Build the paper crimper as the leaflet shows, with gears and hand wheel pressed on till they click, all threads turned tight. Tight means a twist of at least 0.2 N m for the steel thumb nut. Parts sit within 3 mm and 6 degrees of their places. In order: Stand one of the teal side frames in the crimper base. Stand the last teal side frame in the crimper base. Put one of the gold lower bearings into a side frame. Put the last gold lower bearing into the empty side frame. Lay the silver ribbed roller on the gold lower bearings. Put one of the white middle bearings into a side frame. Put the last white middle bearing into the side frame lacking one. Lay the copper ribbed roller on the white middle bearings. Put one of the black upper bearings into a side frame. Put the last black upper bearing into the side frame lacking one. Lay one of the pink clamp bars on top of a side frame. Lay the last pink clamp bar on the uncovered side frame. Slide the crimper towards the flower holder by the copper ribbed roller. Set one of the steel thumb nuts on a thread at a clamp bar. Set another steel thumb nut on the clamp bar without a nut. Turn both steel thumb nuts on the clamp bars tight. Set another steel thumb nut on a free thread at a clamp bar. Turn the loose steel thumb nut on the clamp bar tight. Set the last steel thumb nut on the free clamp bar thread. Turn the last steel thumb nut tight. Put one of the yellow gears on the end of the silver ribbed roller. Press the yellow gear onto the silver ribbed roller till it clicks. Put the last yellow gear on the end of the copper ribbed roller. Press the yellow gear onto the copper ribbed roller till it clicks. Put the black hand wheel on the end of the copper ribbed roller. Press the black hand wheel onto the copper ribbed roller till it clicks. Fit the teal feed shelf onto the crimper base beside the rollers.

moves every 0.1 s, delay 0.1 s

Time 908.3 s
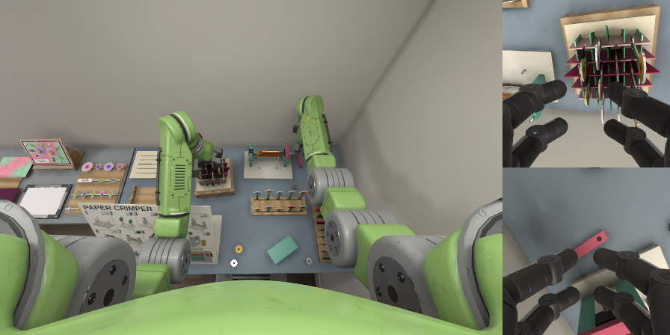C562 R557696376515599498464504407012t518486646i518514647m482513647r482486646e547623300 L460664342513597520401513505031t518523646i518476647m482476647r482524646e449631258 E500562

R509528503497465491500
R505528502498473493500
R503525500499484496500
R501517500
R500509499
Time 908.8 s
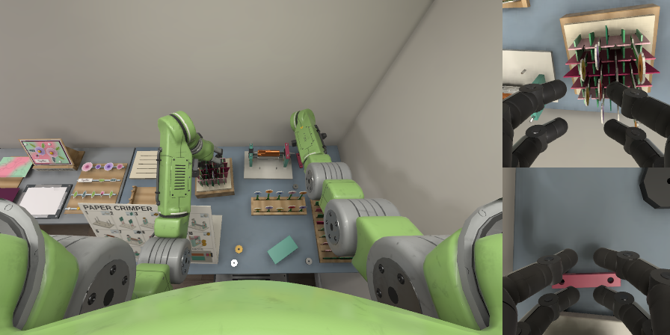C562 R562711378526596503512500401012t518486646i518514647m482513647r482486646e546622303 L460664342513597520401513505031t518523646i518476647m482476647r482524646e449631258 E500562

R499503499500500500500
hold
hold
hold
hold
R500499498
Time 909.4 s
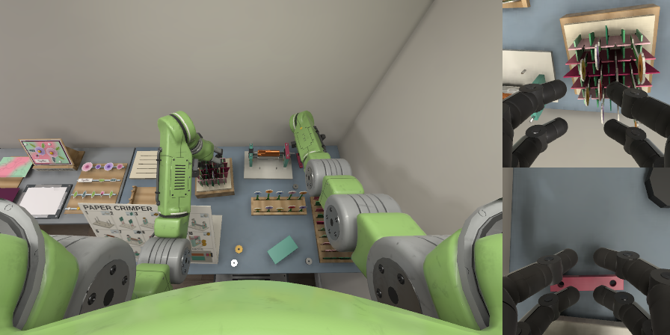C562 R561712378526596503512500401012t518486646i518514647m482513647r482486646e546621305 L460664342513597520401513505031t518523646i518476647m482476647r482524646e449631258 E500562

R500500498
hold
hold
hold
R500504499
R500508499501500500500
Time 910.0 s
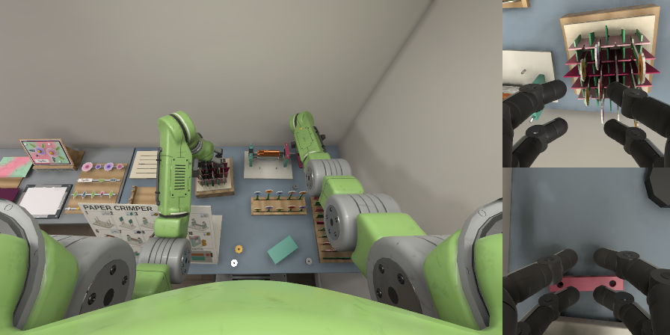C562 R561713378526596503512500401012t518486646i518514647m482513647r482486646e546620306 L460664342513597520401513505031t518523646i518476647m482476647r482524646e449631258 E500562

R501509499
R501508498
R500506498500500501500
R500504498
R500501499
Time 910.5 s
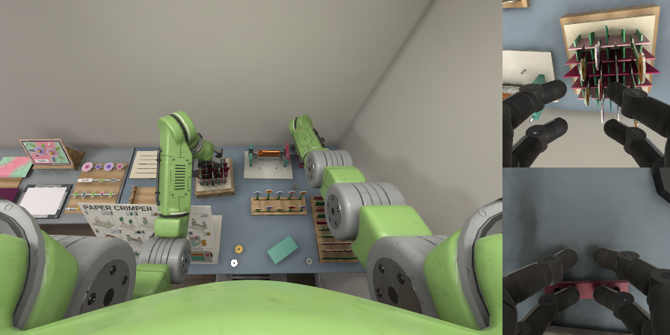C562 R562718378526597503512500401012t518486646i518514647m482513647r482486646e546616310 L460664342513597520401513505031t518523646i518476647m482476647r482524646e449631258 E500562

hold
Rm500501500
hold
hold
R503500494m500502501
R505500490
